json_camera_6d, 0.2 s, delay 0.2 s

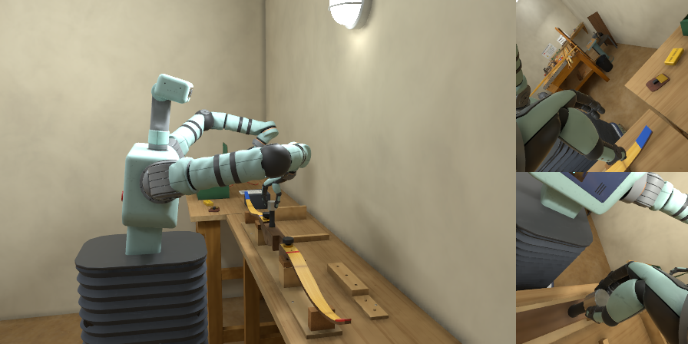R 46 110 1559, 1 99 17, -78 -10 61, 23, tips 12 21 105, 17 56 105, 3 56 105. L -48 -6 2038, 2 98 19, 98 -5 17, 58, tips 13 -4 105, 17 -74 105, 3 -75 106. Base. Camera 583, -1 -98 -18
{"right": {"position": [0.046, 0.110, 1.559], "rotation": [-0.622, 0.138, -0.771, -0.783, -0.097, 0.614], "gripper": 0.023, "thumb": [0.012, 0.021, 0.105], "index": [0.017, 0.056, 0.105], "middle": [0.003, 0.056, 0.105]}, "left": {"position": [-0.048, -0.006, 2.038], "rotation": [-0.173, -0.181, 0.968, 0.985, -0.050, 0.166], "gripper": 0.058, "thumb": [0.013, -0.004, 0.105], "index": [0.017, -0.074, 0.105], "middle": [0.003, -0.075, 0.106]}, "base": [0.000, 0.000, 0.000]}

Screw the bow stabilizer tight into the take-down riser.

{"right": {"position": [0.046, 0.109, 1.561], "rotation": [-0.979, 0.046, -0.197, -0.202, -0.174, 0.964], "gripper": 0.008, "thumb": [0.015, 0.041, 0.098], "index": [0.017, 0.043, 0.101], "middle": [0.003, 0.049, 0.103]}, "left": {"position": [-0.048, -0.006, 2.039], "rotation": [-0.172, -0.182, 0.968, 0.985, -0.050, 0.166], "gripper": 0.058, "thumb": [0.013, -0.004, 0.105], "index": [0.017, -0.074, 0.105], "middle": [0.003, -0.075, 0.106]}, "base": [0.000, 0.000, 0.000]}
